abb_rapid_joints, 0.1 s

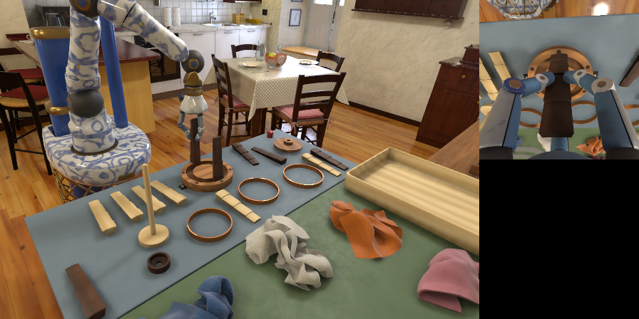R joints -3 15 50 118 -17 53 4, 321 266 140, 2 -2 -100, 54 84 0, 16, tips 0 -16 147, 15 7 147, -13 8 148. Torso joints 483. Base. Camera 1155 -274 598, -65 59 -49, 66 75 4
MoveAbsJ [-2.7,15.3,49.6,118.5,-16.6,52.7,3.9], vmax, fine, tool0;
g_MoveTo 15.9;
Set_thumb [0.0,-16.1,147.0];
Set_index [14.8,7.4,146.6];
Set_middle [-13.1,7.8,147.6];
Set_torso [482.5];
Set_base [0.0,0.0,0.0];

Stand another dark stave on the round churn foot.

MoveAbsJ [-4.2,13.7,49.0,120.6,-19.1,49.9,6.9], vmax, fine, tool0;
g_MoveTo 1.5;
Set_thumb [0.0,-12.6,146.1];
Set_index [7.2,11.3,144.8];
Set_middle [3.8,-3.3,136.7];
